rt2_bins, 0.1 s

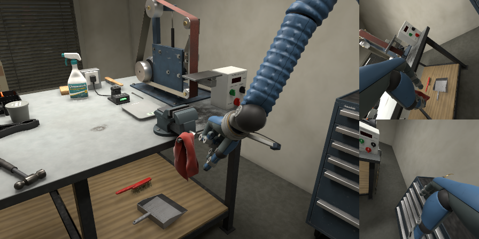R 642 102 1081, 0 0 -100, 100 0 0, 154, tips 26 -17 196, 37 167 199, 7 168 200, -22 168 194. L 454 809 897, 9 43 -90, -99 -8 -14, 22, tips 23 -36 201, 35 -97 204, 11 -72 101, -19 -69 90. Camera -400 798 1421, 91 13 -40, 14 -99 0

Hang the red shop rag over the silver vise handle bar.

0 128 128 128 128 128 128 0 128 128 128 128 128 128 128 128 128 128 128 128 128 128 128 128 128 128 206 128 130 128 128 128 128 128 128 128 128 128 128
